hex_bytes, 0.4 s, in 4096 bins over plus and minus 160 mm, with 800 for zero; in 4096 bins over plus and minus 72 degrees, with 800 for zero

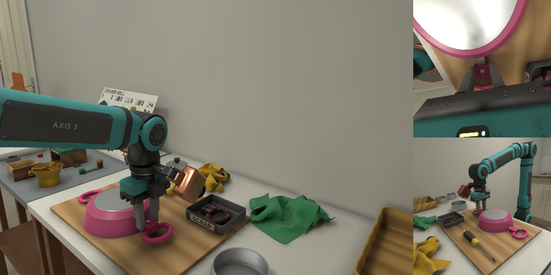R -135 389 592, 0 100 0, 63 0 78, 32. Camera 440, 1 29 96, 100 -2 0

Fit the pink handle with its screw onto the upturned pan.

80D80486B800800800BF5
